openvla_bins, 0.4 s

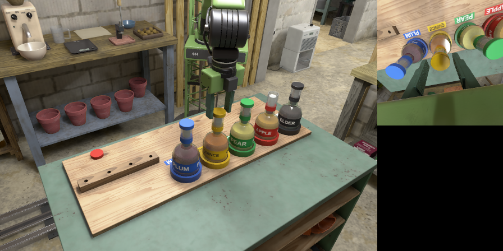R 86 -36 833, -3 81 58, 84 -30 45, 55. Base. Camera 638, 2 -82 -58

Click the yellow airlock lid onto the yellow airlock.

128 125 126 128 128 128 134 128 128 128
